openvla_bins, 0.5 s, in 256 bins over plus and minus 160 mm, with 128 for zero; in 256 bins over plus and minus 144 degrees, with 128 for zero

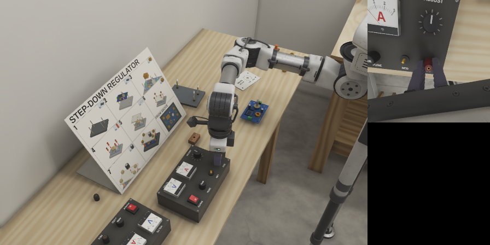R 107 114 1097, 3 72 69, 16 -68 71, 16. Base. Camera 930, -4 -72 -70

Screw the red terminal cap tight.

128 128 128 129 160 158 0 128 128 128
